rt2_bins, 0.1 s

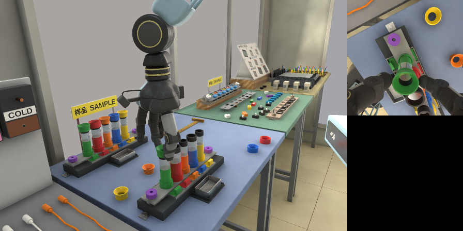R 611 98 154, -2 0 -100, 64 -76 -1, 41, tips 0 -33 176, 30 96 175, 0 31 178, -30 96 176. Base. Camera 428 648 426, 25 -92 -31, -97 -25 -4

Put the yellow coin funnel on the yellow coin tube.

0 128 128 136 128 128 128 155 128 126 128 128 130 127 128 129 128 128 131 126 128 128 128
